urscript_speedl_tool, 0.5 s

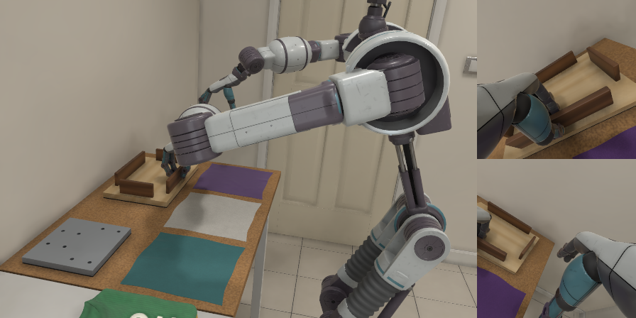R -54 479 1733, -1 100 -1, -98 0 22, 119, tips 21 -14 152, 30 130 154, 6 130 155. L -186 646 1482, -2 100 1, 99 3 -16, 8, tips 20 -39 153, 30 -66 155, 6 -68 154. Base. Camera 697, 2 36 93, 100 -6 0

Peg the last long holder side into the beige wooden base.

speedl(in_tool([0.000, 0.000, 0.000, 0.00, 0.00, 0.00]), a=5) # right
rq_move(0) # right
set_thumb([0.000, 0.000, 0.000]) # right
set_index([0.000, 0.000, 0.000]) # right
set_middle([0.000, 0.000, 0.000]) # right
speedl(in_tool([0.000, 0.000, 0.000, 0.00, 0.00, 0.00]), a=5) # left
rq_move(217) # left
set_thumb([0.001, 0.018, 0.001]) # left
set_index([0.000, -0.019, 0.001]) # left
set_middle([0.000, -0.015, 0.000]) # left
set_base([0.000, 0.000, 0.000])
